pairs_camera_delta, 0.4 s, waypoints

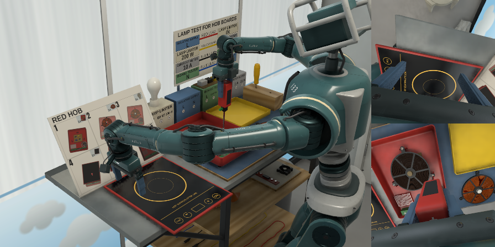R 161 -127 1903, 1 88 47, 70 -34 63, 42. L -180 195 1495, 12 81 57, -71 -33 62, 110. Base. Camera 986, 0 -89 -46

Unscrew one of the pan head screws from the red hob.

R: position x=+0 y=+7 z=+5 rotation rx=-0.1 ry=+0.0 rz=+0.0 grip=-10 | L: position x=-1 y=+0 z=+1 rotation rx=-0.1 ry=+0.0 rz=+0.0 | base forward=+0 left=+0 turn_left=+0.0
